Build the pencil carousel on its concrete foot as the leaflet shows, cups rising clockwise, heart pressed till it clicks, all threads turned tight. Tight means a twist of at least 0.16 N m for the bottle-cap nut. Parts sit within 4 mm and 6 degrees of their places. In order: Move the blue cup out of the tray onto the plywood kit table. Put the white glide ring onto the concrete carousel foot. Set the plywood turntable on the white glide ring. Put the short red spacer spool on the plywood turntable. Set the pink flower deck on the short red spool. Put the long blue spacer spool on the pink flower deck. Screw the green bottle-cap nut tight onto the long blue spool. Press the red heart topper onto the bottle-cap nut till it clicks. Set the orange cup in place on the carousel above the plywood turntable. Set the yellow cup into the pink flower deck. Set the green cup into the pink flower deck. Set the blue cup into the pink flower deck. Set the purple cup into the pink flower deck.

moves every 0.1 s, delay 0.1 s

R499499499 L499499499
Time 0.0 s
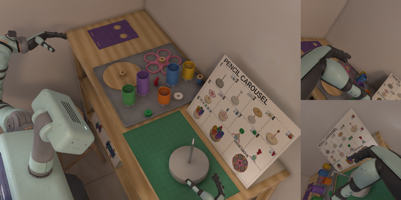C549 R540717361461507592587537534081t513490603i518589604m503590605e503752265 L416702496596511473474491404081t513510603i518411604m503411605e340762467

R498495499e499495499 L498496499e493493495
R497487498500500499500e496483496 L497488498e481479486
R496479498e493471494 L496480497501500499500e475466481
R496474498501500499500e492465494 L496475497e475459482
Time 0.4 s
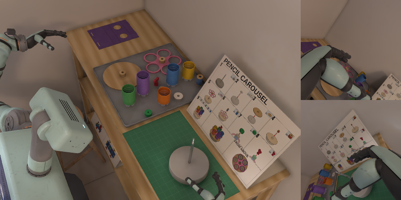C549 R540712361461507592587536534081t513490603i518589604m503590605e502745263 L415697495596511473474492404081t513510603i518411604m503411605e333753462

R498471498e494463495 L497472499500500499500e478455486
R500474499e496467497 L499474500e483459491
R501480500e496474499 L501480500e489469495
R501481500e495475499 L501481500e490470496
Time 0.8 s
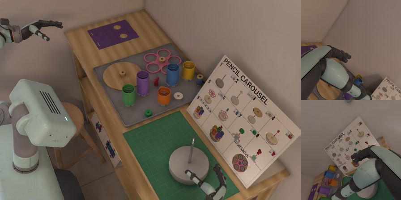C549 R539701360461506592587535534081t513490603i518589604m503590605e499731261 L415686495596510473473492404081t513510603i518411604m503411605e325736457

R500481500e495474499 L499480500e490469495
R499480499e496473499 L499479499e490468496
R499482499e496476499 L500482500e491471497
R501484500e497477500 L501483500500500501500e492471498
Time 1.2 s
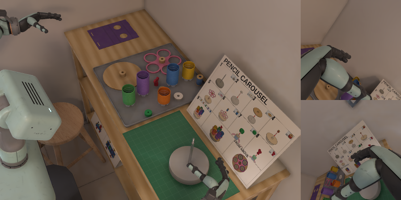C549 R539692360461506592587535535081t513490603i518589604m503590605e497719261 L415678495596510473473492404081t513510603i518411604m503411605e320723455

R502486501499500501500e497478500 L501485501e492472497
R501491500e496481500 L501490501e492476496
R500497500e497490499 L501496500e495485497
hold
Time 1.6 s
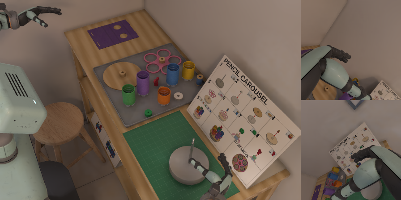C549 R540689361461507592587536534081t513490603i518589604m503590605e496712261 L416674496596511473473492404081t513510603i518411604m503411605e317713454

hold
hold
R499497499
R499497496500501500500 L498497499500500500500
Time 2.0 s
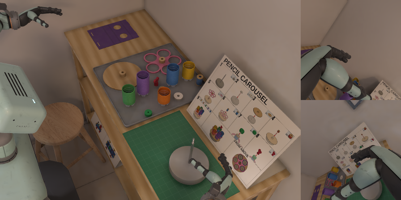C549 R541690361461507592587537534081t513490603i518589604m503590605e496712261 L416675496596511473474492404081t513510603i518411604m503411605e317713454

R501497490 L498498499
R504498482500502500500
R507499472500504500500
R510499465500505500500
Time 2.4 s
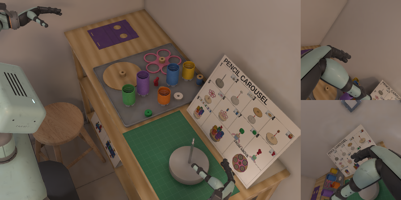C549 R543689353465507593588537531081t513490603i518589604m503590605e492712257 L416675496596511473474491404081t513510603i518411604m503411605e317713454

R510498462500504500500
R510498462500504500500
R510498463500505500500 L499498499
R510498464500505500500
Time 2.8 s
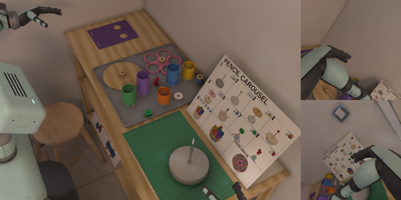C549 R547689339470507595590537525081t513490603i518589604m503590605e487712252 L416674496596511473474491404081t513510603i518411604m503411605e317713454

R510498464500504500500
R509498467500504500500
R506499476500503500500
R503499486500502500500
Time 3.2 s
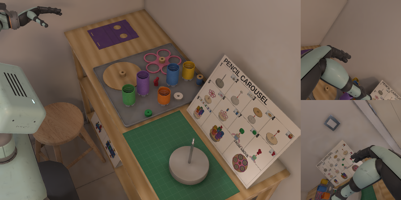C549 R552689323477507597591537519081t513490603i518589604m503590605e481713248 L416674495596511473474491404081t513510603i518411604m503411605e317713454

R501498494
hold
hold
hold
hold
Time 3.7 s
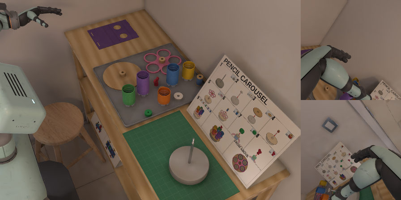C549 R552689322478507597591537518081t513490603i518589604m503590605e481713248 L416674496596511473474491404081t513510603i518411604m503411605e317713454

hold
R498496499
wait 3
L500500499
L505507499499501503500e503503505
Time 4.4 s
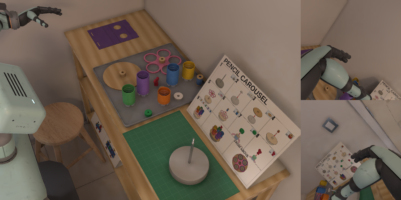C549 R552689322478507597591537518081t513490603i518589604m503590605e480713248 L416674496596511473474491404081t513510603i518411604m503411605e317713454

L515519498499504506500e511510512
L527533496499507510500e519517521
L537543491500510515500e527518528
L544548485502512519500e533516532
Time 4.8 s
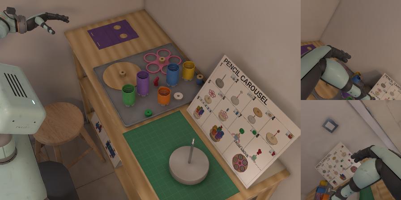C549 R552689322478507597591537518081t513490603i518589604m503590605e480712248 L425686494591522465467487406081t513510603i518411604m503411605e325719462

L547549480506513522500e540514535
L547546477511514523500e544509535
L542541477515513524500e547503534
L535533480518510523500e544496530
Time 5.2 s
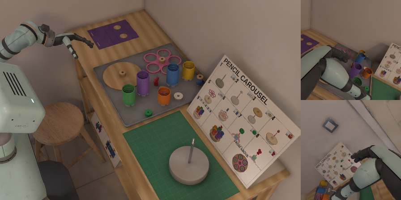C549 R552689322478507597591537518081t513490603i518589604m503590605e480712248 L443707485574549454455484412081t513510603i518411604m503411605e339724474

L527524485520508520500e540491525
L519516490519506516500e533490519
L512510494516504512500e526490514
L507505498512502508500e517492509
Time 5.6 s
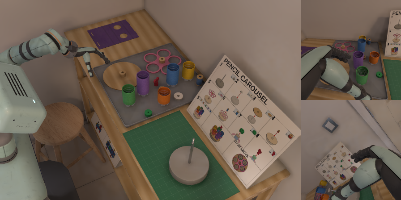C549 R552689322478507597591537518081t513490603i518589604m503590605e480712247 L455720479549580464447494415081t513510603i518411604m503411605e357721484

L503501500506501504500e510496504
R498498500
hold
hold
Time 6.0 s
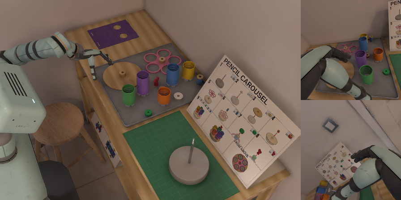C549 R552689322478507597591537518081t513490603i518589604m503590605e480712247 L457722479542587473446500416081t513510603i518411604m503411605e362719486

hold
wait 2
L498498499
L497497499
hold
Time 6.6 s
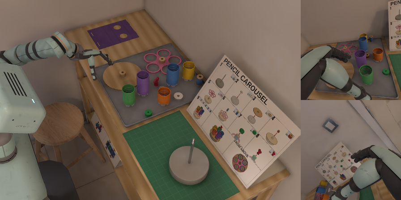C549 R552689322478507597591537518081t513490603i518589604m503590605e480712247 L457722478542587473446500416081t513510603i518411604m503411605e361719486

hold
hold
B502501500
B511506500
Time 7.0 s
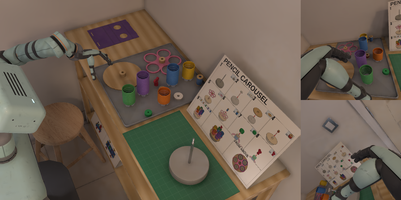C549 R552689322478507597591537518081t513490603i518589604m503590605e480712248 L457721478542587473445500416081t513510603i518411604m503411605e361719487

B524513500
B536519500
B545523499
B548526499
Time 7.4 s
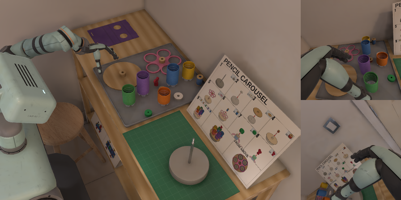C549 R559688332478507597591537518081t513490603i518589604m503590605e486712256 L464721489542587473445500416081t513510603i518411604m503411605e368719495

B546525500
B540521500
B530515500
B516509500
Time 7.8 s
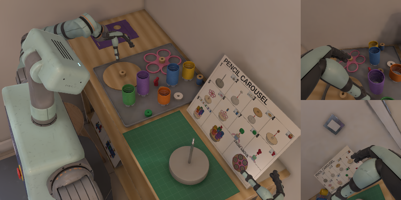C549 R574689353478507597591537518081t513490603i518589604m503590605e501712277 L479722509542587472445499416081t513510603i518411604m503411605e382719516

hold
hold
hold
hold
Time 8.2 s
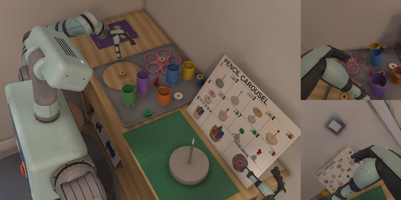C549 R573688352478507597591537518081t513490603i518589604m503590605e501712278 L478721508542587473445500416081t513510603i518411604m503411605e383719517

R503501504500500500500
R501499503
hold
hold
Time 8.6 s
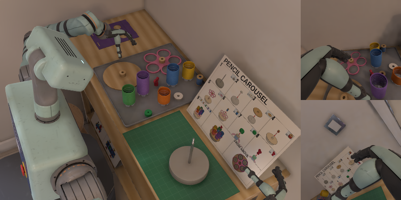C549 R574689353478507597591537518081t513490603i518589604m503590605e502713278 L479722510542587472445500416081t513510603i518411604m503411605e383719517

hold
hold
L503497503t500495501i500505501m500505500
L508496507500499500500
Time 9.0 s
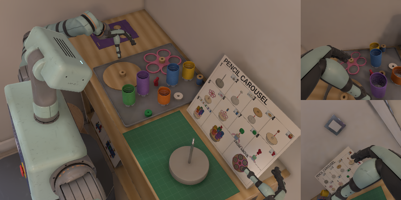C549 R574689352478507597591537518081t513490603i518589604m503590605e502713278 L479721509542587472445500416081t513510603i518411604m503411605e383719517

L516501509500497500500t500496501i500505501m500505500
L524507510500496499500t500498500m500501500e523501506
L532512511500495499500t500490501i500505501m500502500e531508506
L537517511500494499500t500498500i500502500m500502500e537513504
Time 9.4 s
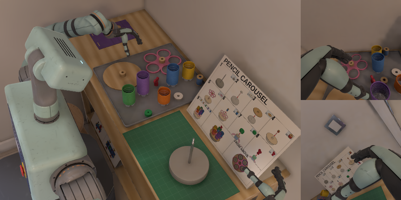C549 R574689353478507597591537518081t513490603i518589604m503590605e502713278 L488723514543587474449499414076t513505604i518417606m503415605e389717520

L539521509500491499500t500493501i500504500m500503500e540517501
L539523506500489499500t500485501i500510501m500507500e543521498
L538523505500488498500t500502500i500499500m500501500
L538523505500488498500t500506499
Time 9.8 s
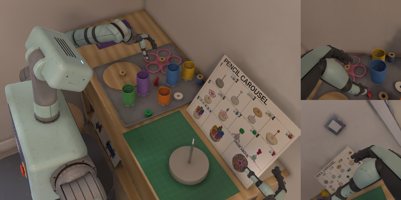C549 R574689353478507597591537518081t513490603i518589604m503590605e502713278 L508735518547586481464499407058t513493606i518425607m504421605e411726519

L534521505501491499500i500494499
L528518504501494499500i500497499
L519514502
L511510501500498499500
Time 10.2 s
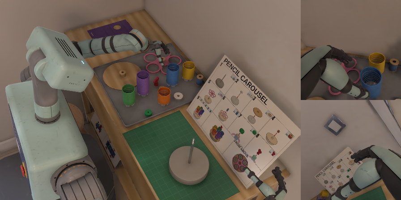C549 R574689353478507597591537518081t513490603i518589604m503590605e502713278 L521743519549586486473500404072t513503605i518419605m503418605e423732515

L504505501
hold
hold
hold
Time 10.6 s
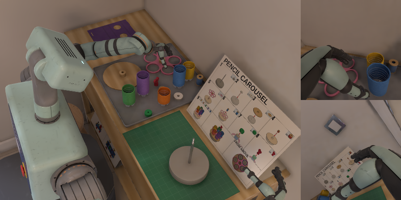C549 R574689352478507597591537518081t513490603i518589604m503590605e502713278 L522745520550586486474500403072t513503605i518418605m503418605e424733515

L505499497500499499500
L511499495500498498500
L514499495500497498500
L514498495500497498500
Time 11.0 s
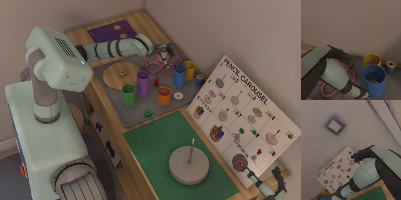C549 R574689353478507597591537518081t513490603i518589604m503590605e502713278 L526745518552585487476500403072t513503605i518418605m503418605e427733514

L508498496
hold
hold
hold
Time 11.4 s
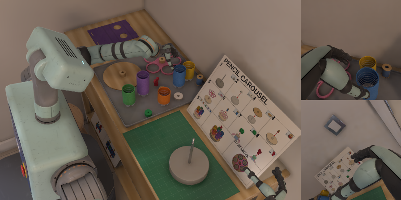C549 R574689352478507597591537518081t513490603i518589604m503590605e502713278 L529745517553584489478501402072t513503605i518418605m503418605e431734512

hold
hold
L503506500499499500500t500498500i500502500m500501500
L508513499t500489501i500508501m500504500
L511517498t500497500i500502500m500501500
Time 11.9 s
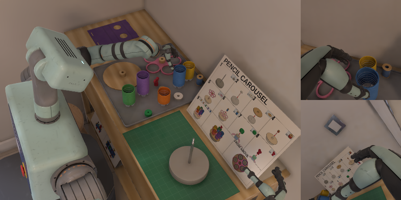C549 R574689352478507597591537518081t513490603i518589604m503590605e502713278 L530747517553584488479500402070t513502605i518419605m503419605e433735511

L511519498t500488501i500508501m500505500
L509515498500500500500t500504499i500498499m500501500
L506510498m499500500
Lm500498500
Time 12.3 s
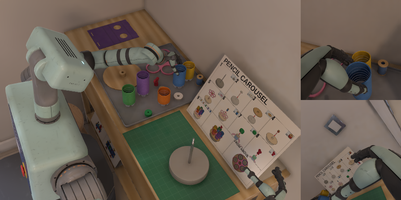C549 R574689353478507597591537518081t513490603i518589604m503590605e502713278 L535754516553584488479500402058t513494605i518425606m504422605e435738508

Li500498500
Lt500501500
hold
L499499500
hold
Lt500494500i500505500m500505500
L499499501
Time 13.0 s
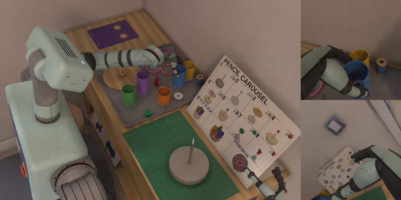C549 R574689352478507597591537518081t513490603i518589604m503590605e502713278 L536756516553584488479500402066t513500604i518422605m503421605e436738508

Li500505500m500505500
L499499500t500495500i500505500m500505500
Li500502500m500501500
Lt500495500i500503500m500501500
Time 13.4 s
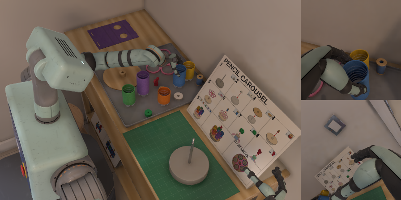C549 R574689352478507597591537518081t513490603i518589604m503590605e502713278 L536756516553584488479500402054t513494604i518428605m504427605e436738508

Lt500499500i500501500
Lt500496500i500503500m500502500
Lt500497500
Lt500496500i500504500m500502500
Lm500502500
hold
Lt500496500
L499496499i500503500
L499490497500501500500
L500483492500504500500t501497500i500502500
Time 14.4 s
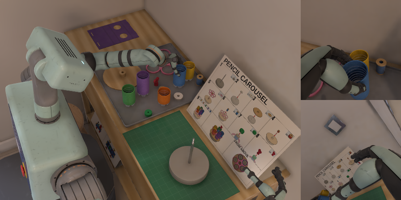C549 R574689352478507597591537518081t513490603i518589604m503590605e502713278 L536755515553584488478500402050t512492604i518429605m504429605e436738508

L501477483500507500500t501498500
L502474474500510500500i500501500e507490502
L503472465500513500500t500499500
L502474460500515500500
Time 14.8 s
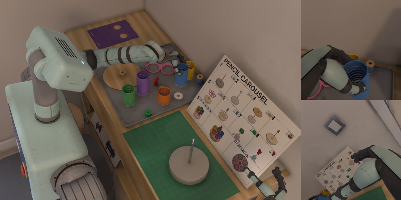C549 R574689352478507597591537518081t513490603i518589604m503590605e502713278 L537744504550584481464500407050t513492604i518429605m504429605e439734508

L501478457499516500500
L499486454499516500500
L496494453500516500500
L492505455500516500500
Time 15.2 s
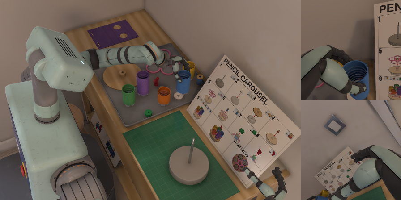C549 R574689352478507597591537518081t513490603i518589604m503590605e502713278 L537738486545584471445500416050t513492604i518429605m504429605e442733507

L489516458499516500500
L488522465499513500500
L489526473499510500500
L492525482499507500500
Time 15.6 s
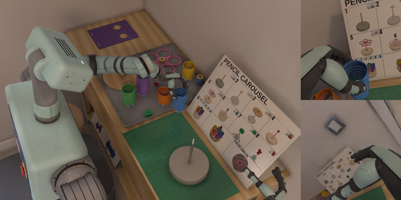C549 R574689352478507597591537518081t513490603i518589604m503590605e502713278 L532746468538584462429500430050t513492604i518429605m504429605e441739504

L496521491
L498515498500501500500
L498511500
L498507500
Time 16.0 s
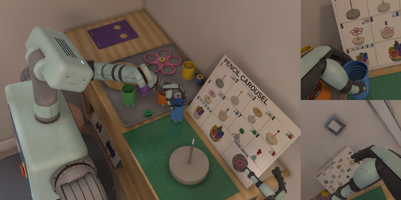C549 R574689352478507597591537518081t513490603i518589604m503590605e502713278 L531755465535584460425499433050t513492604i518429605m504429605e437745502

hold
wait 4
L499499501
hold
L499498501
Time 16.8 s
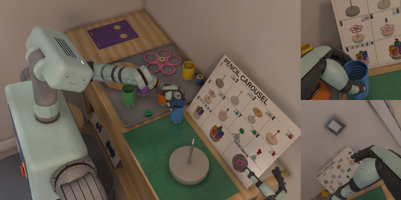C549 R574689352478507597591537518081t513490603i518589604m503590605e502713278 L531756465535584460426499433050t513492604i518430605m504429605e437745502

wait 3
Lt500499500
Lt500501500i500499500m500499500
L499498501t500502500i500498500m500498500
Lt500503500i500497500m500497500
L498497501t500503500i500497500m500497500
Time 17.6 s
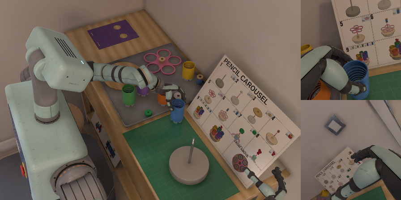C549 R574689352478507597591537518081t513490603i518589604m503590605e502713278 L531756465535584460426499433053t513493604i518428605m504428605e437745502

L495496504t500506500i500494500m500494500
L492496508500501499500t500510500i500490500m500490500
L491503516499503499500t500510500i500490500m500490500
L492509522499506499500
